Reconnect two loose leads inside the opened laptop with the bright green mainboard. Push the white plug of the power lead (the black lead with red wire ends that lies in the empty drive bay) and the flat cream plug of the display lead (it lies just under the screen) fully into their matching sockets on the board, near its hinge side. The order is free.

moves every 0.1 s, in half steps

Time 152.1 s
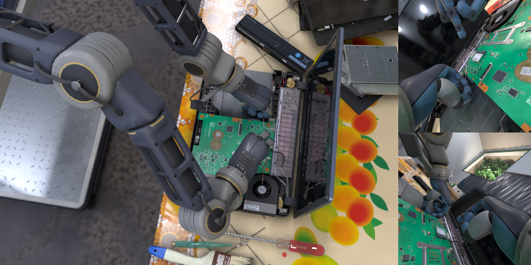C570 R528715323541574553545433559000t517537567i515540605m505536562r492534556e457651331 L531733344520598491410522538000t515468590i516454592m505464563r491466556e457626381

L507500503
hold
hold
Lt499500501
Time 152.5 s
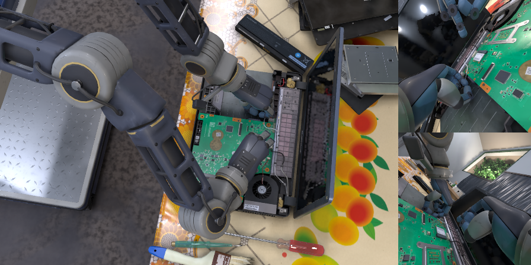C570 R528715323541574553545433559000t517537567i515540605m505536562r492534556e457651331 L531733344520598491410522538000t515468590i516454592m505464563r491466556e458627381

hold
L497498502499502498500
L490492503498502497500t499501501i499498500
L485478509497500490500t499502501
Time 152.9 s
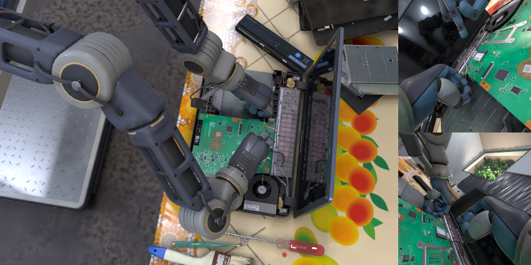C570 R528715323541574553545433559000t517537567i515540605m505536562r492534556e457651331 L531732345522597490411524539000t514468591i515453592m505464563r491466556e458626382

L480466514492500484500t500505500i499495500
L480458521491500477500
L482456527489500474500
L486462523490500476500
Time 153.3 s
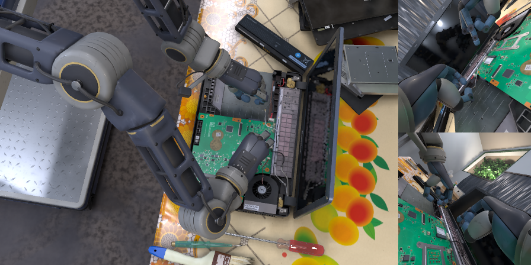C570 R528715323541574553545433559000t517537567i515540605m505536562r492534556e457651331 L527723349538591484417541537004t514473591i515449592m505464563r491466556e456619384

L489474516492500484500
L493486509495500491500
hold
hold
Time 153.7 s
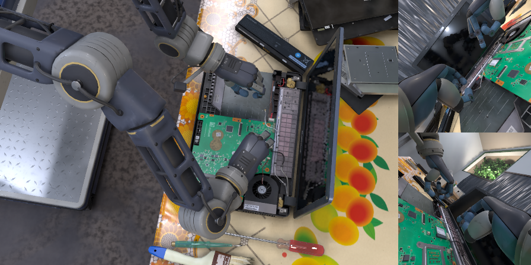C570 R528715323541574553545433559000t517537567i515540605m505536562r492534556e457651331 L527721350543588481419547535004t514473591i515448592m505464563r491466556e456618385

hold
R491488496502502499500 L495488508500500496500t500505500i499495500
R482478490503504498500 L492474514497502490500t499515500i498484500
R472462480504508495500 L486456527493504485500t499518506i497475509
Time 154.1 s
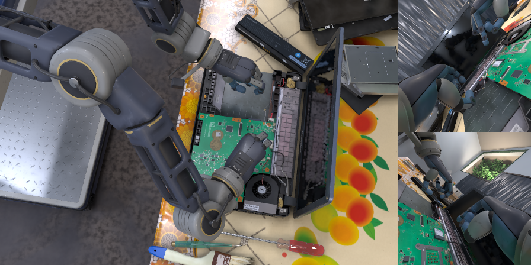C570 R526712321543573553546431557000t517537567i515540605m505536562r492534556e457648331 L526718352547586479422551535018t514481591i514439593m505464563r491466556e456616385

R462450472506512494500e499452505 L482442536489506478500t499521512i497471512
R454438467506516494500e497440499 L479432543487508475500t499524511i500477509
R451436464508516493500e485428483 L478426546486508473500t502520506
R452436463508516493500e475424462 L478426546486508473500t500512501
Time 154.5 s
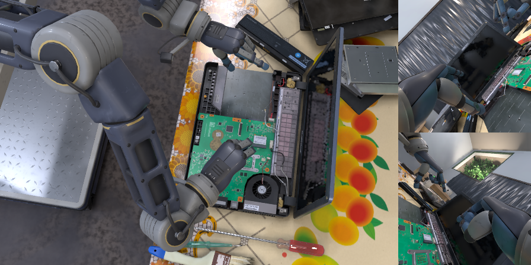C570 R517699313553568551548426547000t517537567i515540605m505536562r492534556e455635330 L522703361560574469434568534058t514508604i512411604m505464563r491466556e456609391

R457446467508514493500e467430457 L481438542488508477500
R468456477506510494500e472448465 L485452530491506482500
R477472486502506496500e480468479 L489468521493504488500t499501500
R488486496 L495484510
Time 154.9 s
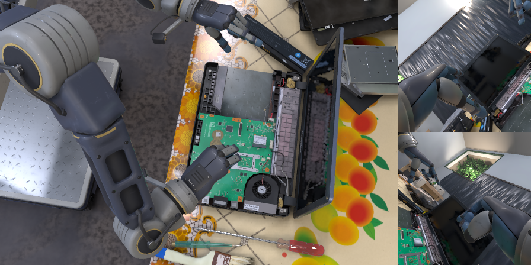C570 R511691309559564549549423542000t517537567i515540605m505536562r492534556e450623323 L520693367567564462444577532061t513510603i513411604m505464563r491466556e456605396

R495494499
hold
L498498501
hold
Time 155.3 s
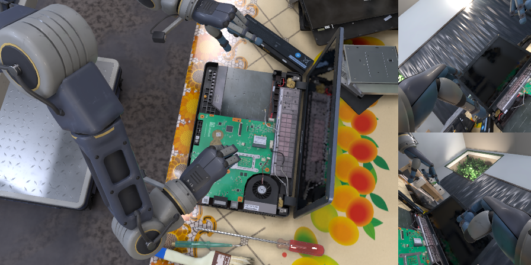C570 R511691309559564549549423542000t517537567i515540605m505536562r492534556e449622323 L520693367567564462444577532061t512511603i513411604m505464563r491466556e456605396

hold
hold
hold
hold
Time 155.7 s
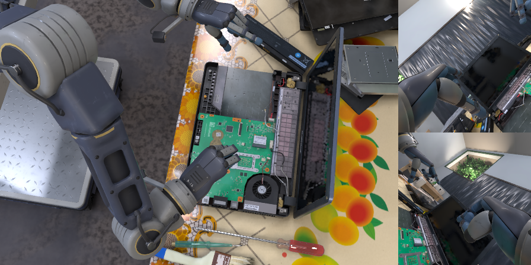C570 R511691309559564549549423542000t517537567i515540605m505536562r492534556e449623323 L520693367567564462444577532061t512511603i513411604m505464563r491466556e456605397

done
